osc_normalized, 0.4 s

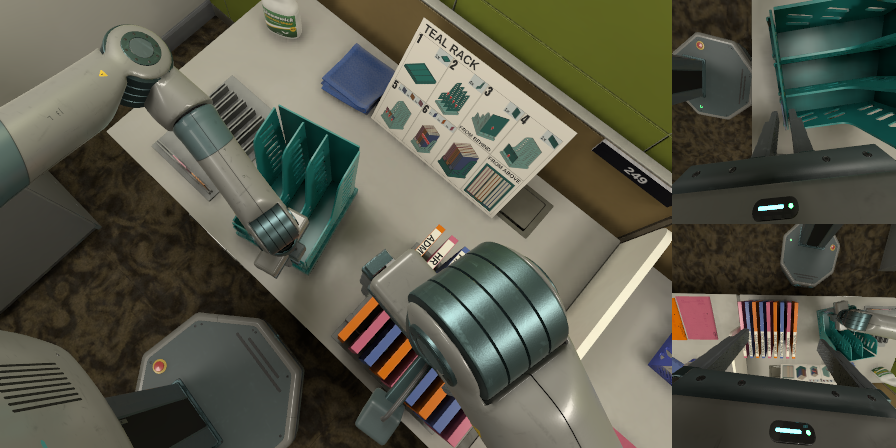R 490 -181 608, 0 0 -100, 0 100 0, 128. L 463 84 130, 2 1 -100, 93 36 2, 20. Camera 413 -141 1139, 17 21 -96, 77 -63 0

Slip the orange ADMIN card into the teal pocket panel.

[0.000, 0.000, 0.000, 0.000, 0.000, 0.000, -1.00, -0.003, 0.001, 0.070, 0.000, 0.000, 0.000, 0.69]
